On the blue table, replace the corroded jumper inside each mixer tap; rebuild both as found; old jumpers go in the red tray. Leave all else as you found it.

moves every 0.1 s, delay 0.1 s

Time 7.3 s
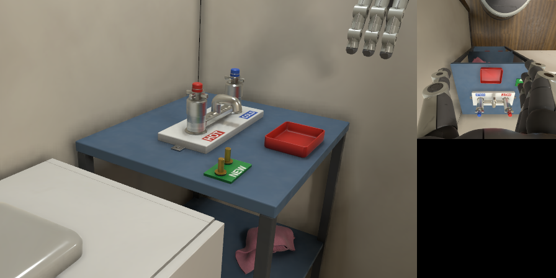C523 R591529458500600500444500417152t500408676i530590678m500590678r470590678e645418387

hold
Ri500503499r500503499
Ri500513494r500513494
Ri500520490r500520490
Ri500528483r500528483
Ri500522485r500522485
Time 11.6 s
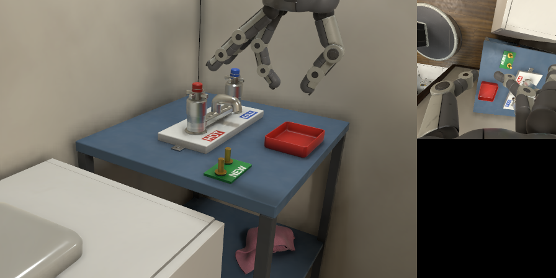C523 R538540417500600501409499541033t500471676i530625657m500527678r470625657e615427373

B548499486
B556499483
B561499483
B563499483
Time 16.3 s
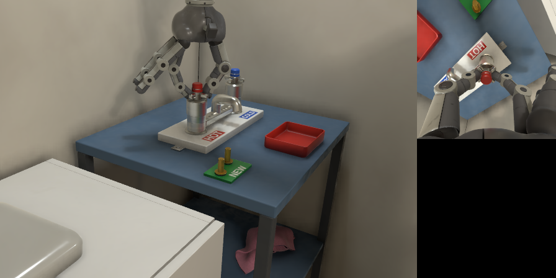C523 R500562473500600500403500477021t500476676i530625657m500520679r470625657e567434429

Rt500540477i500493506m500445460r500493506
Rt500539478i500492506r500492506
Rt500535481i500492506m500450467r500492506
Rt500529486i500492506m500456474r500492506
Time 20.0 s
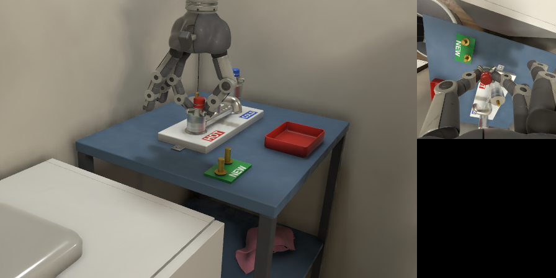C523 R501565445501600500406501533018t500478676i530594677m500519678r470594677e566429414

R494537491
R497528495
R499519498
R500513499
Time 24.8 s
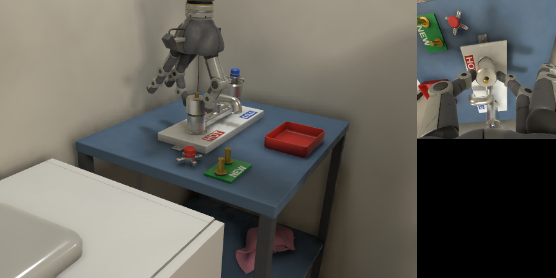C523 R500568473500600501426500567039t500467676i530615666m500530678r470619662e561437424

R500465500i500498501r500492505
R500464499i500501499r500492505
R498471498i500503498r500492505
R490487492499502500500r500492505
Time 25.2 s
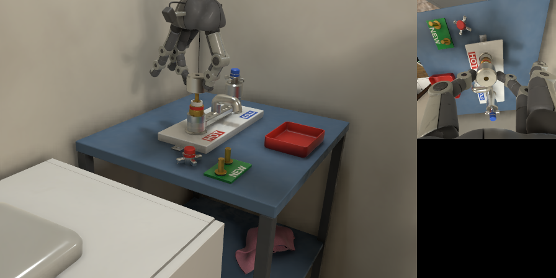C523 R500554473500600501426499567039t500467676i530604673m500530678r470608669e566431421

R482504485499505500500r500492505
R475520480500509499500r500493504
R472530478500513500500
R473537478500515500500
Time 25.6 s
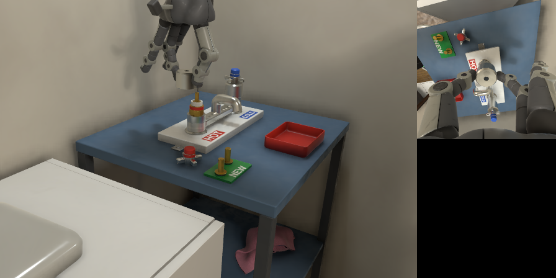C523 R493554467500600500431500573039t500467676i530604673m500530678r470600675e562434419

R475540480500515500500
R478540483500514501500
R483538486500512501500
R489531491500508501500
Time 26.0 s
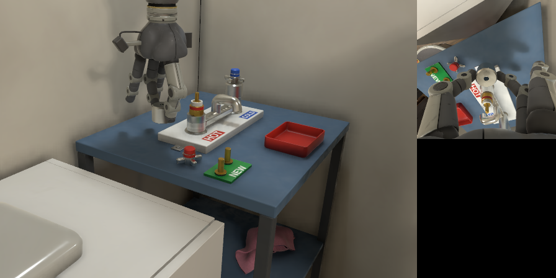C523 R482571459501600500449501586039t500467676i530604673m500530678r470598676e550445416

R494524495500505501500
R498517498
R500511499
R500506501
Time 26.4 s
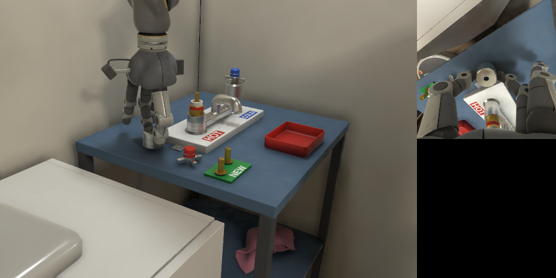C523 R478583456500600500457501590039t500467676i530604673m500530678r470598676e545453416

R500503500
R500501500
hold
R501500500
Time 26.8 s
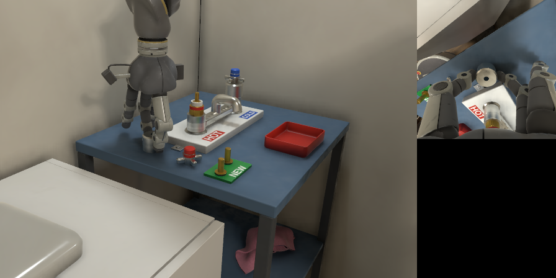C523 R478585456500600500457500590039t500467676i530604673m500530678r470598676e544454416

hold
Rt500508498i500503498m500488497
R500500500t500503499i500501499m500496499
Rt500499500i500501500m500501500
R500498500t500498500m500502500
R500496500t500497500i500502499m500503500
R500489500t500496500m500504500
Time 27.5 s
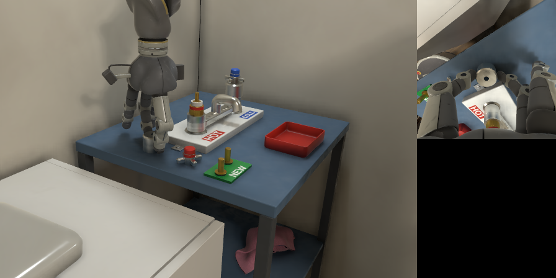C523 R478585456500600500457500590043t500466676i530603673m500532678r470598676e544453416

R501481500t500501500i500520484m500498500r500527481
R501472500t500506499i500518486m500491498r500525483
R503467502t500504500i500517487m500497500r500522484
R512468510500503500500t500504499i500506495m500495499r500507494
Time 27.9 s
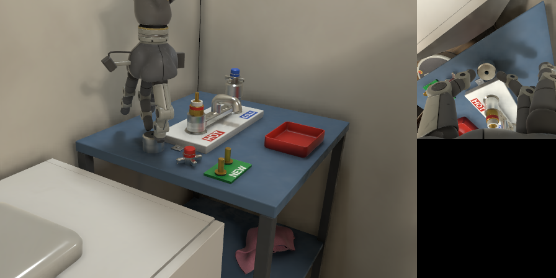C523 R478579456500600500457500590045t500464676i530613666m500533678r470610668e547449415

R522472519500506500500t500500501i500503497m500502500r500504497
R531474526500508499500t500499500m500502500
R535476528500509499500t500499500
R534481526500508500500
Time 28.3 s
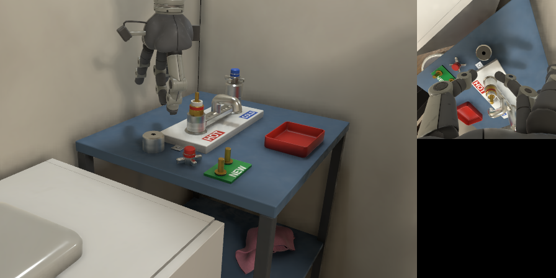C523 R485565461499600500462500593038t500468676i530624658m500528678r470625657e555440415

R528488522500506500500
R518502515500504499500
R509516507
R503524503
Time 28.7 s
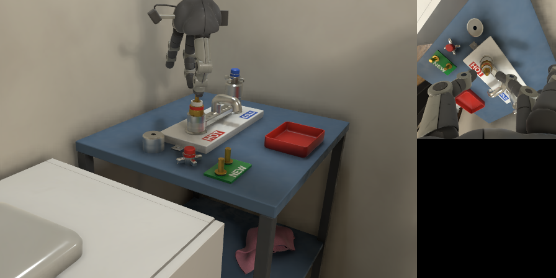C523 R500559472499600500473500596040t500467676i530625657m500530678r470625657e561434418

R501524501
R500518500500500500500
R500512499
R500507500
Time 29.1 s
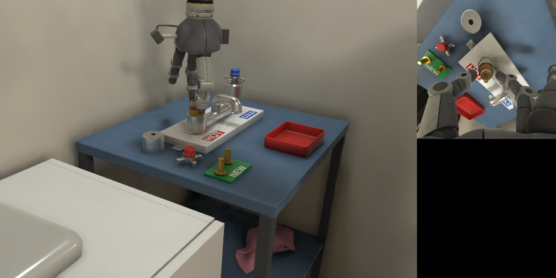C523 R501568473500600500473500596040t500467676i530625657m500530678r470625657e558438420

R500505500
hold
hold
hold
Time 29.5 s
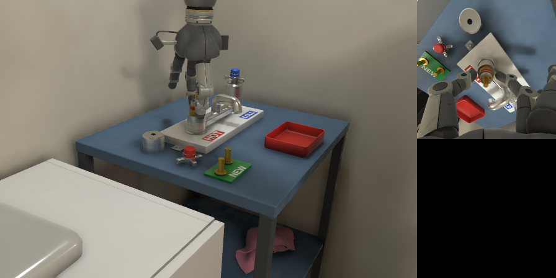C523 R500571473500600500473500596040t500467676i530625657m500530678r470625657e557439421

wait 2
R501500500t500505500m500496500
R501500500500499500500
Rm500496500
Rt500505500m500496500
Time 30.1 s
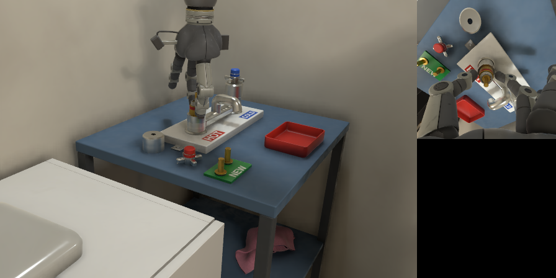C523 R501571473500600500473500596037t500469676i530625657m500529678r470625657e557439421

R500500500500498500500t500504500m500496500
R500500500500494500500t500499500m500496500
R500499500500485500500t500501500m500499500
R500500500500475500500t500509497i500497503m500487496r500498502
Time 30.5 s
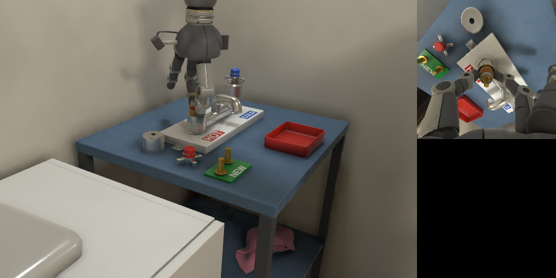C523 R501571472500600500470500595029t500473676i530625657m500525678r470625657e557439421

R500500500500463500500t500518494i500495505m500475490r500494505e505499509
R500500500500454500500t500523491i500493506m500467485r500491508
R500499500500451500500i500492506r500492507
R501499500500450500500t500523491i500492506m500468485r500492506
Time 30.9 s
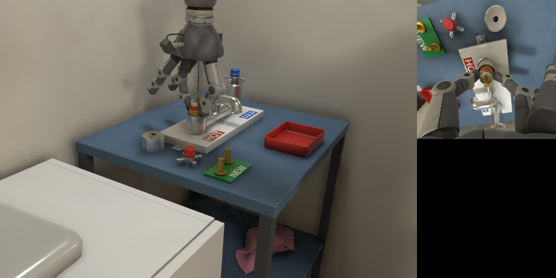C523 R500571472500600500424500565025t500474675i530621661m500522677r470620661e560439425

R500499500500449500500i500492506r500492506
R500499500500449500500i500492505r500494504
R500499500500450500500i500492505r500498501
R500499500500450500500i500492505
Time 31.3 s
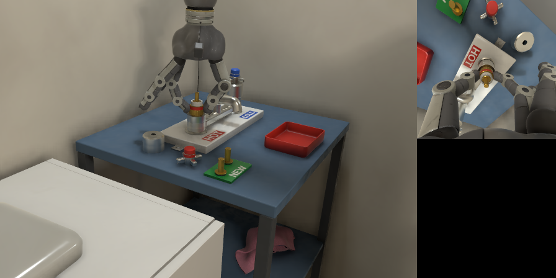C523 R500571472500600500400500504024t500475675i530612667m500522677r470609669e565438432

R500499500500450500500i500492505
R500499500500450500500i500492505
R500499500500450499500
R500499500500450499500
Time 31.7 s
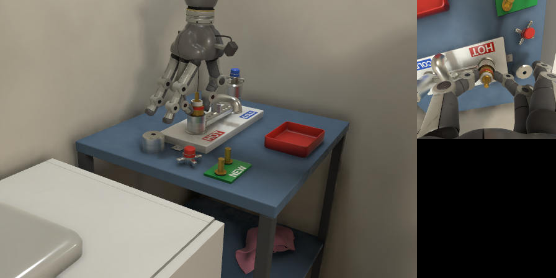C523 R501571472499600500432500427024t500475675i530601674m500522677r470603673e569439439

R500499500500450500500
R500499500500451500500
R500499500500454500500
R500499499500459500500
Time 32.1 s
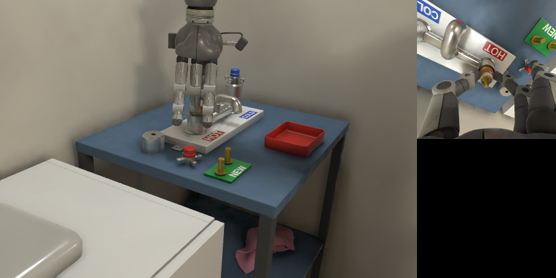C523 R501571472500600500502500400024t500475675i530598676m500523677r470603673e573440445

R501499499500468500500
R501499499500479500500t500517494m500475490r500504498
R500499499500490500500t500506498m500491497r500501499
Rt500499500m500501500r500499500
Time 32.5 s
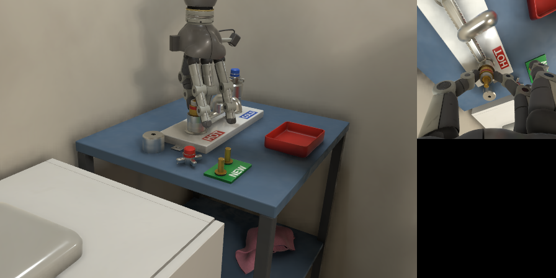C523 R501571472500600500549500413024t500475675i530598676m500523677r470604673e576442449

R500499499500502500500t500498500m500502500r500499501
R500500500500503500500t500497500m500503500r500496502
R501500500500504500500t500497500m500504500
R501500500500506500500t500497500i500503498r500501500
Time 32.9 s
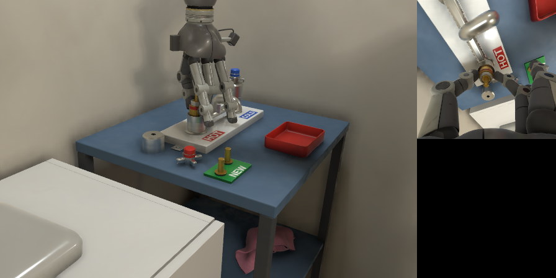C523 R501571472500600500550499413029t500472676i530598676m500525678r470604673e576442449

R500500500501514500500r500502499
R500500500501524500500i500513492m500502500r500512492
R500500500500536500500t500499500i500516490r500517488
R500499500500546500500t500499500i500516489r500517488
